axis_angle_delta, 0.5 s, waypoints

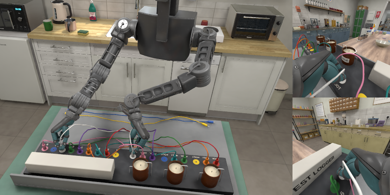R 787 -282 77, 50 29 -81, 52 -86 1, 0, tips 18 43 124, 17 53 125, 6 45 63, -10 43 56. L 713 37 87, 56 -18 -81, -33 -94 -2, 0, tips 17 -37 124, 17 -54 126, 7 -45 63, -10 -43 56. Base. Camera 1387 268 899, -78 -21 -59, -28 96 3

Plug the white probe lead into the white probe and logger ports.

right position: 0.2 0.0 0.3; rotation: -0.11 0.99 -0.07 0.1; gripper: 0.6; thumb: -0.3 -1.2 0.1; index: -0.1 1.0 0.1; middle: 0.0 -0.1 0.8; ring: 0.0 -0.3 0.8
left position: 0.0 0.1 0.3; rotation: 0.09 0.93 -0.37 0.1; gripper: 0.0; thumb: -0.1 -0.7 -0.2; index: 0.1 0.8 -0.3; middle: 0.0 0.1 0.3; ring: 0.0 0.1 0.2
base: 0.0 0.0 0.0
